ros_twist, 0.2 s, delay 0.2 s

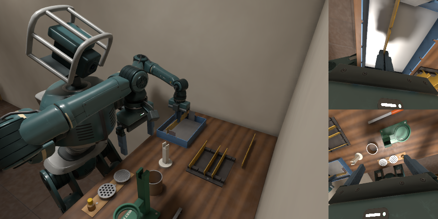R 352 -19 307, 0 0 -100, 0 -100 0, 110. L 188 463 64, 0 -6 -100, 100 9 -1, 2. Base. Camera 739 -400 741, -51 69 -51, 80 60 1

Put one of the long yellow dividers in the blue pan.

right_twist: {linear: {x: 0.000, y: 0.000, z: 0.000}, angular: {x: 0.00, y: 0.00, z: 0.00}}
right_gripper: {position: 0.110}
left_twist: {linear: {x: 0.002, y: -0.004, z: -0.062}, angular: {x: 0.05, y: 0.00, z: 0.00}}
left_gripper: {position: 0.000}
cmd_vel: {linear: {x: 0.000, y: 0.000}, angular: {z: 0.00}}
